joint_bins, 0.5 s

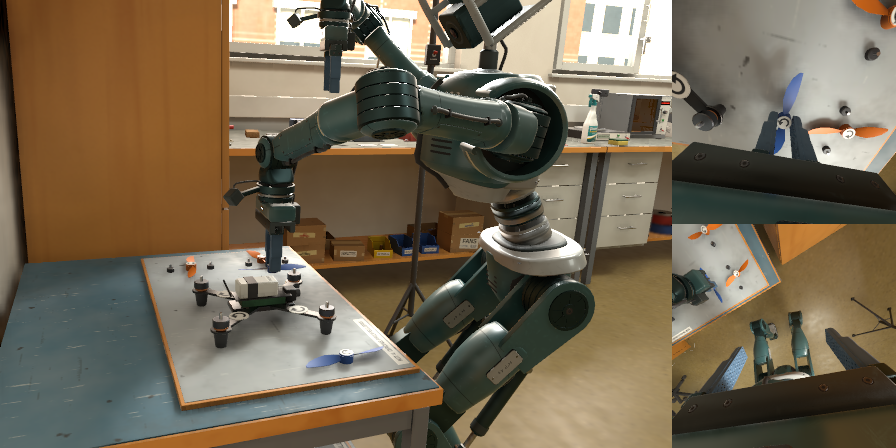R joints 139 32 -98 103 -46 98 -108, 338 -100 1101, 0 0 -100, 0 -100 0, 110. L joints 102 34 -116 100 -84 69 -103, 461 145 780, 1 0 -100, 24 -97 1, 19. Torso joints 273. Base. Camera 488 1232 1138, -13 -96 -25, -99 12 5

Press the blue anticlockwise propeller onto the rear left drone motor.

128 128 128 128 128 128 128 255 153 152 134 126 148 152 108 1 128 128 128 128
